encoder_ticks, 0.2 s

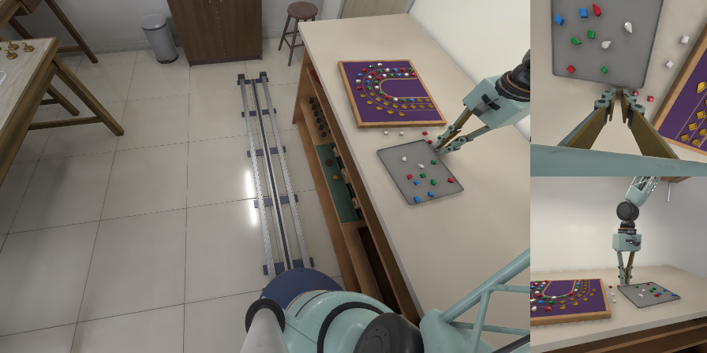R joints 7 36 112 0 32 38, 730 -85 27, 0 0 -100, 70 72 0, 13. Torso joints 34. Base. Camera 36 242 625, 41 23 -88, 50 -87 0
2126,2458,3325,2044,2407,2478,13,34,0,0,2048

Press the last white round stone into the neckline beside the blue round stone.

2126,2458,3325,2044,2407,2478,0,34,0,0,2048
